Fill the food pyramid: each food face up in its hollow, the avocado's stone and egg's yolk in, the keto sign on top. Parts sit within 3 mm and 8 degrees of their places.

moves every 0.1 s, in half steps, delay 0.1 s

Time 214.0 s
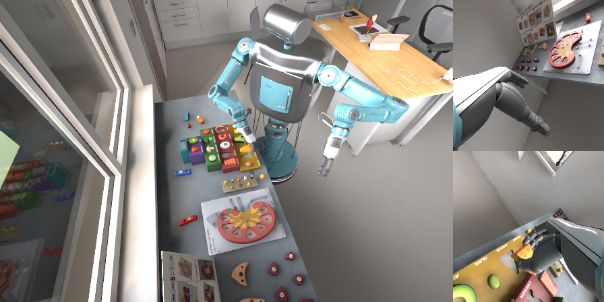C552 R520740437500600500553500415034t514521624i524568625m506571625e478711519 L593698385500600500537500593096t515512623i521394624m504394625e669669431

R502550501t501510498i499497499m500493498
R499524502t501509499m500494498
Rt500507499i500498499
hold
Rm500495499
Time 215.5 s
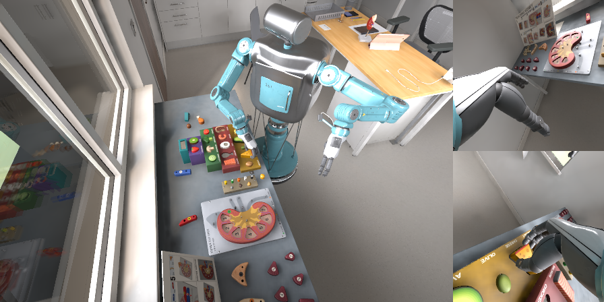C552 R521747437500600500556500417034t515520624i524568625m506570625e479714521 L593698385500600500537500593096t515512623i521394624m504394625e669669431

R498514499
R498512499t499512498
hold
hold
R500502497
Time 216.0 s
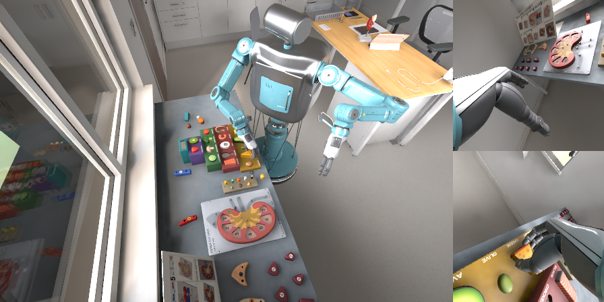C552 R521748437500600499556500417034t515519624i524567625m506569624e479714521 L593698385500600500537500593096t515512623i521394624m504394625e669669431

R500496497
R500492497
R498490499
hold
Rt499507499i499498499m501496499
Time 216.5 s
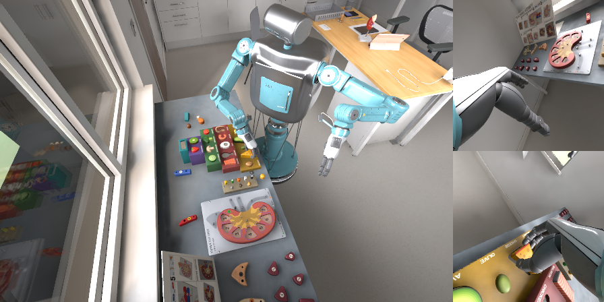C552 R521746437500600500556500417034t514520624i524568625m506570625e479713520 L593698385500600500537500593096t515512623i521394624m504394625e669669431

hold
Rm501496499
Rt500507499
hold
hold
R503500500506502505500t501508499
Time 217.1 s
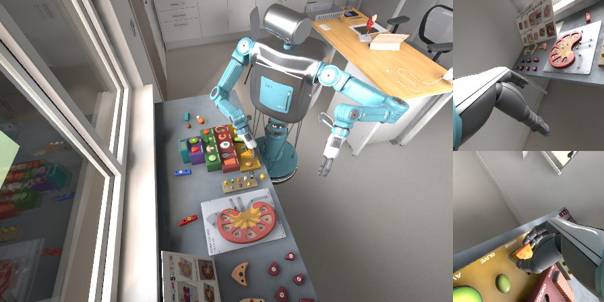C552 R521746437500600500556500417034t514520624i524569625m506571625e479713520 L593698385500600500537500593096t515512623i521394624m504394625e669669431

R504500501510502510500
R504502501508502509500
R500506500
R500508500
R500508500
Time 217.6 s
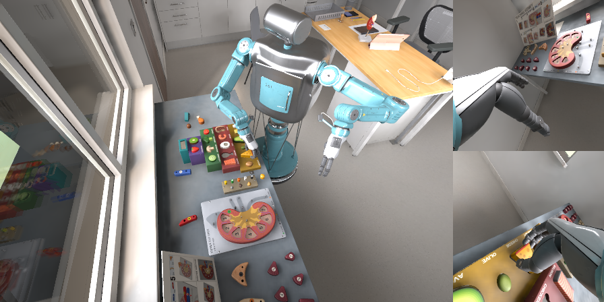C552 R521748437495600505554507416034t514520624i524569625m506571625e480712518 L593698385500600500537500593096t515512623i521394624m504394625e669669431

R500508500
R500512500t501510499i499497500m500495499
Rt501511498
Rm500494498
Rt501510498
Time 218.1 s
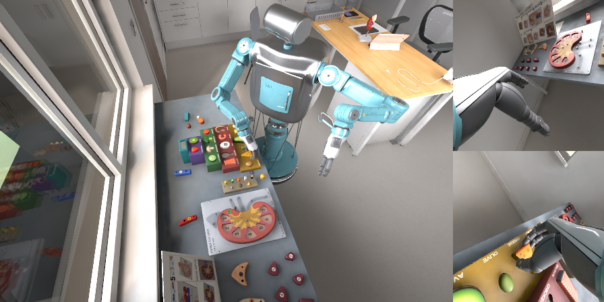C552 R521749437495600505554507416034t514521624i524569626m506571625e481713518 L593698385500600500537500593096t515512623i521394624m504394625e669669431

Rt501508498m501495498
Rt501506499i499498499m500496499
Rt500502500i500499500m500499500
R500502500t499500500i500501500m500501500
Rt500499500i500502500m500502500
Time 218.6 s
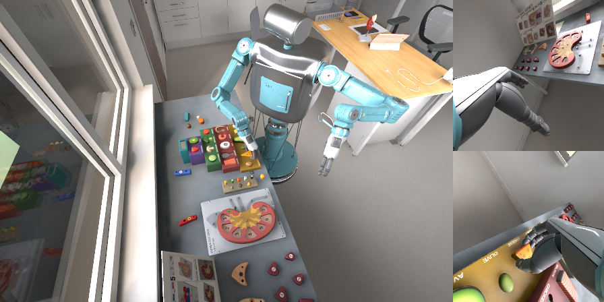C552 R521749437495600505554507416036t515519624i525569625m506571625e481713518 L593698385500600500537500593096t515512623i521394624m504394625e669669431

R500500500t500499500i500503500m500502500
R500498500t500498500i500503500m500503500
R500494500t500495500i500508500m500506500
R500482500t500494500i499509500m500506500
R498468503498498499500t501497500i499506500
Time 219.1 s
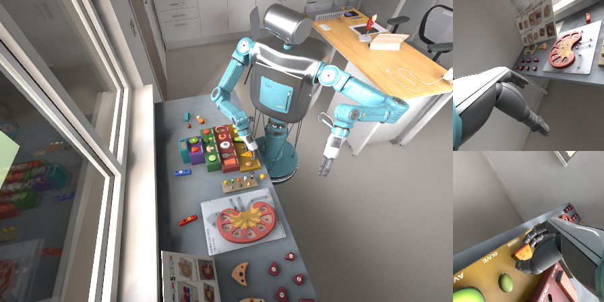C552 R521748437495600505554507416047t514515624i524577625m506577625e480712518 L593698385500600500537500593096t515512623i521394624m504394625e669669431

R486454514495492493500
R471448528491486488500
R450458547493476492500t500501500
R434474565498466496500
R426486571500460500500
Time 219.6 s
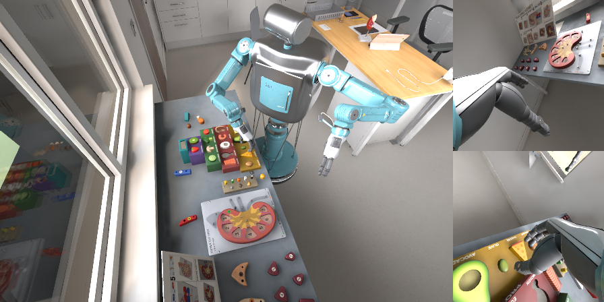C552 R511737447500600500568500427050t515514624i524579625m506579626e470709527 L593698385499600500537500593096t515512623i521394624m504394625e669669431

R423494575500458500500
R423500575501458498500
R423502575501458498500
R423502575502458501500
R423504575502460501500
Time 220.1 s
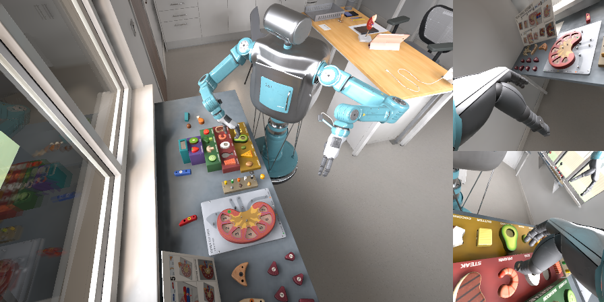C552 R491736467500600499591500458050t515514624i524579625m506579626e459704542 L593698385499600500537500593096t515512623i521394624m504394625e669669431

R422504576503460500500
R422502576503458500500
R423502575500458500500
R423502575500458500500
R425504576502460501500e482470532
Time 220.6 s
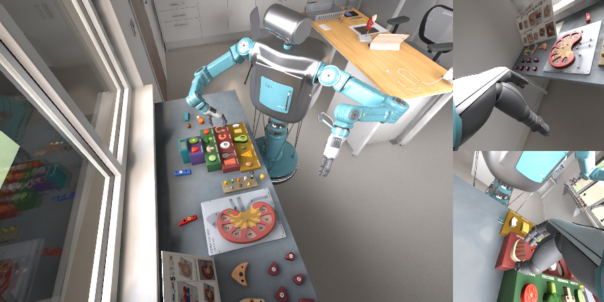C552 R470736487501600499600499495050t515514624i524579625m506579626e454698553 L593698385500600500537500593096t515512623i521394624m504394625e669669431

R423504575502460501500e479460529
R423510575502458501500e480456528
R427518573502460501500e480454525
R435532563502466501500e488466519
R446544552502472501500e497488510
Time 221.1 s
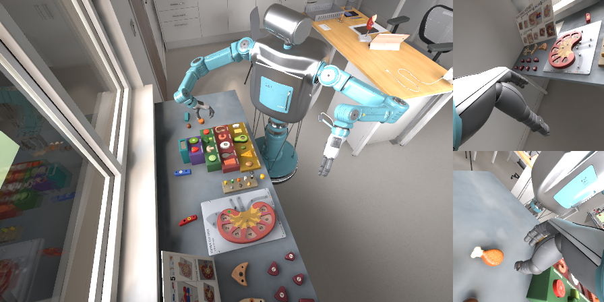C552 R451741506501600500595499531050t515514624i524579625m506579626e449687561 L593698385500600500537500593096t515512623i521394624m504394625e669669431

R468544531500482500500
R487536513500490500500
R496520502
hold
hold
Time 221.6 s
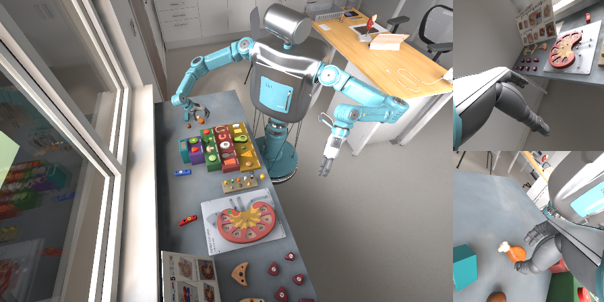C552 R446748511501600500592499539050t515514624i524579625m506579626e450689561 L593698385500600500537500593096t515512623i521394624m504394625e669669431

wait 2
R499508502t500505500i500495500m500495500
R499516502
R499520502t500505500i500495500m500495500
R500516500t500504500i500495500m500495500
R500514500t500504500i500495500m500495500
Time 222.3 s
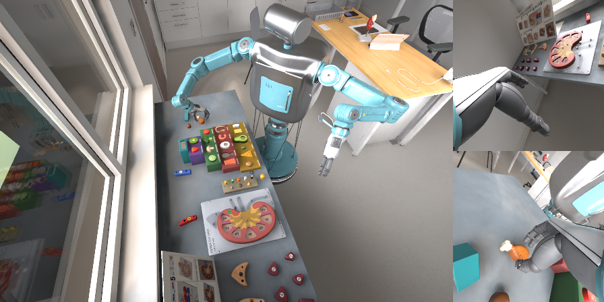C552 R446751511501600500592499539040t515519624i524574625m506574625e450690560 L593698385500600500537500593096t515512623i521394624m504394625e669669431

R500514500t500504500i500495500m500495500
Rt500504500i500495500m500495500
Rt500499500i500495500m501500500
Rt500502500i500499500m500499500
R500502500t500506499i500498499m500497499
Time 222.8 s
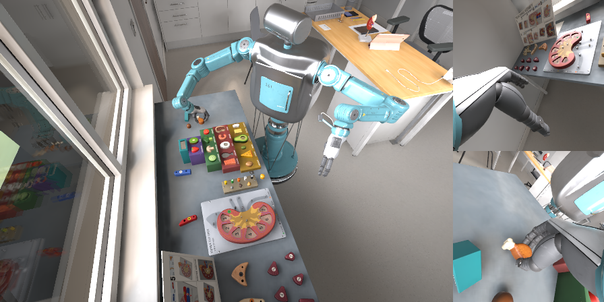C552 R446753511501600500592499539033t515521625i524568626m506570626e450691560 L593698385500600500537500593096t515512623i521394624m504394625e669669431

Rt501512498i499497499m500495498
R500498500t501509498i499497499m500496498
R500484500499502502500i499496499
R502464497500504503500i500496499m500495499
R510440480500514503500t500508499
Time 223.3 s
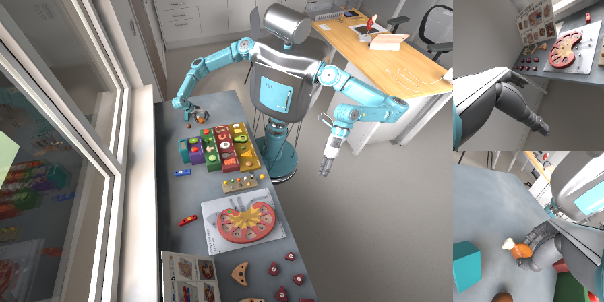C552 R446751511500600500592500538031t515523624i523568625m506569625e450689561 L593698385500600500537500593096t515512623i521394624m504394625e669669431

R520424462500528500500
R533430439498544499500
R542446421498556499500
R544462412501562498500t500510498i499496499
R545472411501564498500t500511498i499495499m500495498e499500479
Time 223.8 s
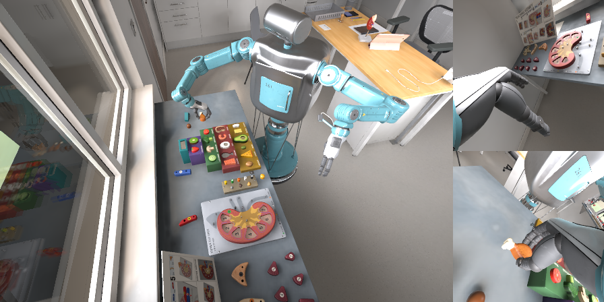C552 R454735496499600500600501503031t515522625i524568625m506569626e449687558 L593698385500600500537500593096t515512623i521394624m504394625e669669431

R545480411498566499500t500512497m500494498
R547482412498566499500
R548484410498566499500
R546484409497566500500t501511498
R545484411497564500500
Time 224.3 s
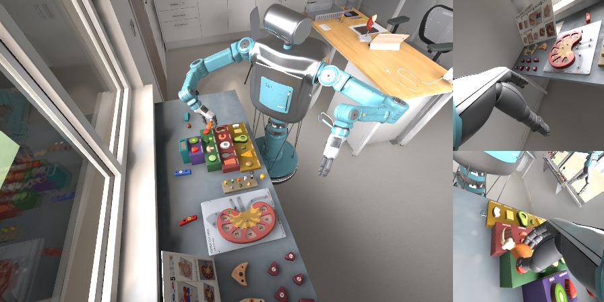C552 R466729472500600501584501445030t515523624i524568625m507569625e450689551 L593698385500600500537500593096t515512623i521394624m504394625e669669431

R545484411497564500500
R546488409500566500500
R546492409500566500500
R545504411499566502500
R544522415497562500500
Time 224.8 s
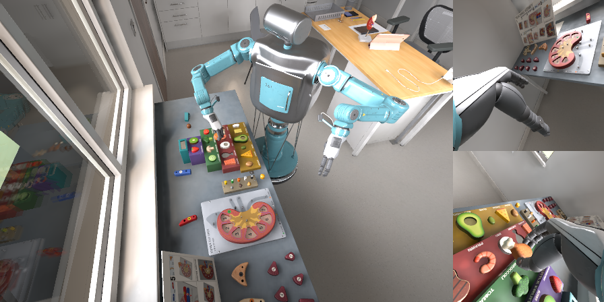C552 R479726448500600501538501408030t515523624i524568625m507569625e454691536 L593698385500600500537500593096t515512623i521394624m504394625e669669431

R536546429497550500500
R525566449499536502500
R511564473499522502500
R503550492e512516497
R500528500
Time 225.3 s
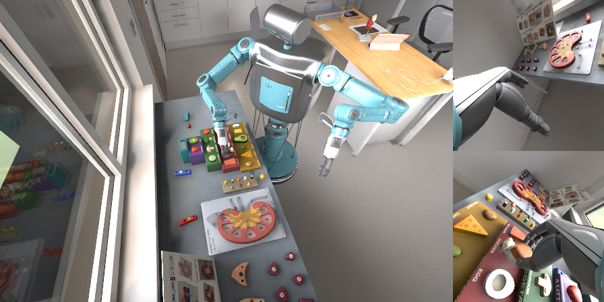C552 R486739434500600500504500400030t515523624i524568625m507569625e461698527 L593698385500600500537500593096t515512623i521394624m504394625e669669431

hold
hold
hold
hold
R497504500502498501500
R497506500500496500500
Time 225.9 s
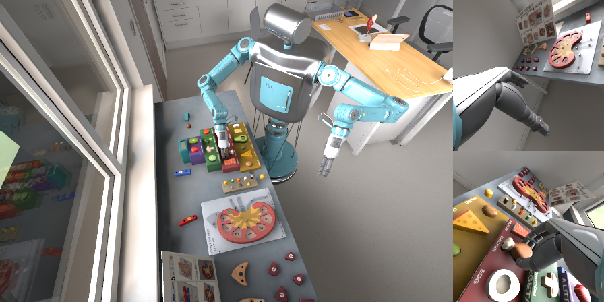C552 R486741434500600500504500400030t515523624i524568625m507569625e462698527 L593698385500600500537500593096t515512623i521394624m504394625e669669431

R498506499
R500508500
R500508500
R500508500
R500510500
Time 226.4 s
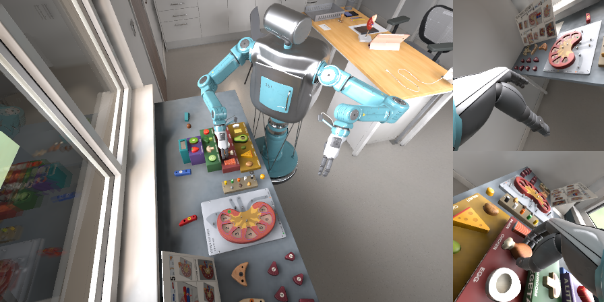C552 R485743434500600500506500400030t515523624i524568625m507569625e462699527 L593698385500600500537500593096t515512623i521394624m504394625e669669431

R500510500
hold
hold
R500504500t500506499i500498499m500497499
R500506500t500499500i500499500m500499500
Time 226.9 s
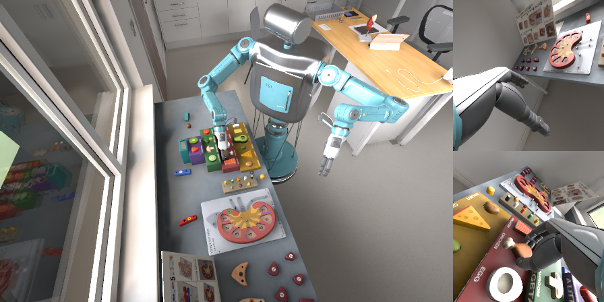C552 R485744434500600500506500400031t515522624i524568625m507569625e462699528 L593698385500600500537500593096t515512623i521394624m504394625e669669431

R500504500i500501500m500501500
Rt500498500i500502500m500502500
R499502502t500498500i500503500m500503500
R499498502t500497500i500503500m500504500
R500486500502500501500t500494500i500507500m500508500
R499468502t500496500m500506500
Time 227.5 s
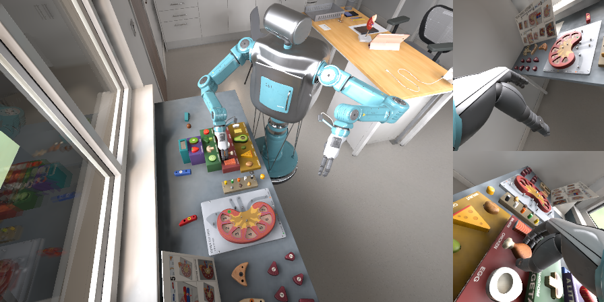C552 R485744434500600500506500400038t515519624i524571625m507572625e462699527 L593698385500600500537500593096t515512623i521394624m504394625e669669431

R493450509500498500500t500499500m500503500
R480440522
R461448543500498500500
R445464563500496500500
R433482575500494500500
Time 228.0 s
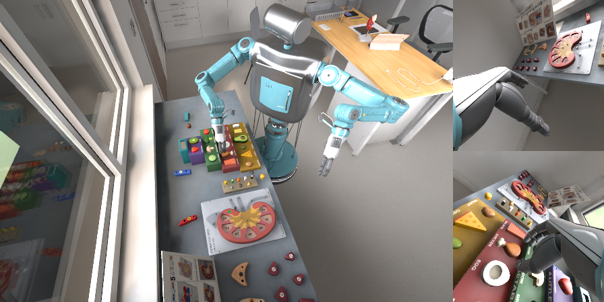C552 R479731441499600500507500400045t515517624i524577625m507577625e455693536 L593698385499600500537500593096t515512623i521394624m504394625e669669431

R431496578500494500500
R430504579501494498500
R430506579501494498500
R430506579502494501500e486472583
R430508579502494501500e490468581
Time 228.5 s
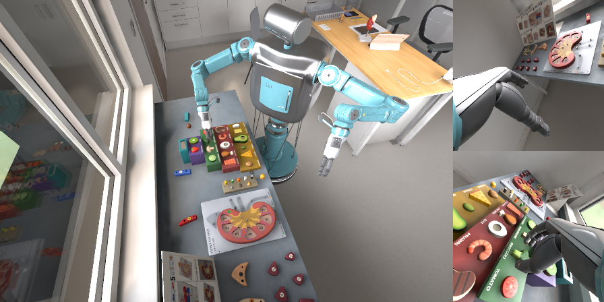C552 R461730462500600500513500401044t515517624i524577625m507577625e449688559 L593698385499600500537500593096t515512623i521394624m504394625e669669431

R430508579
R430508579501496498500
R430508579500494500500
R431510578500494500500
R429518577500494500500
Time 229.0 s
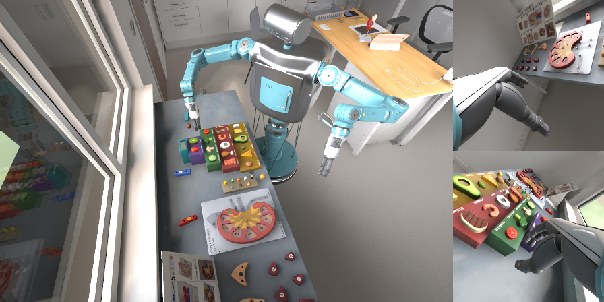C552 R442732484499600500518500402044t515517624i524577625m507577625e450680578 L593698385499600500537500593096t515512623i521394624m504394625e669669431

R433530575
R445548563502496501500
R457560548502496501500
R476554527
R490540510
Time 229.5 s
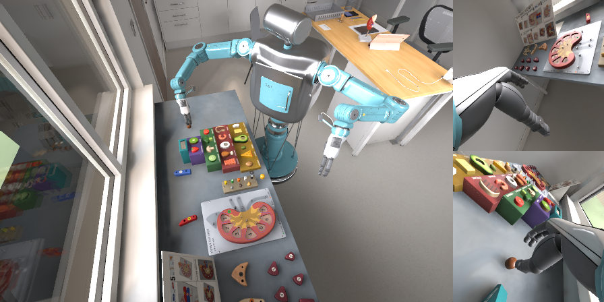C552 R427744500500600500521500402044t515517624i524577625m507577625e452680584 L593698385500600500537500593096t515512623i521394624m504394625e669669431

R498522503
hold
hold
hold
hold
R502508501t500506500i500495500m500495500
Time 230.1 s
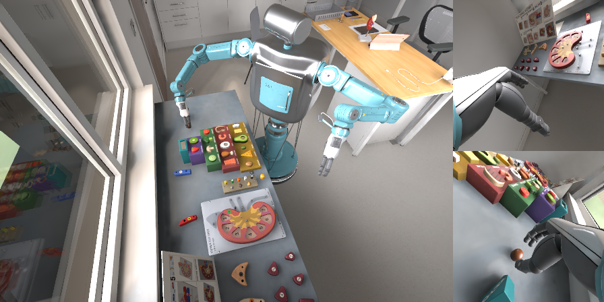C552 R426747501499600500522500402044t515517624i524577625m507577625e452681584 L593698385500600500537500593096t515512623i521394624m504394625e669669431

R503518502
R502522501m500495500
R500518500t500504500i500495500m500495500
R500516500t500504500i500495500m500495500
R502516501m500495500
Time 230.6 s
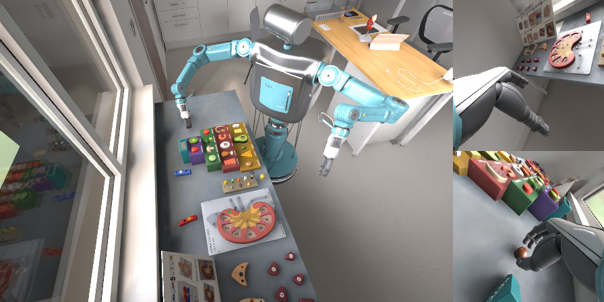C552 R427752501499600500521500402030t516524624i524569625m507569625e452683583 L593698385500600500537500593096t515512623i521394624m504394625e669669431

Rt500504500i500495500m500494500
R500504500t500504500i500495500m500495500
Rt500504500m500494500
Rt499499500i500495500m500499500
Ri500495500
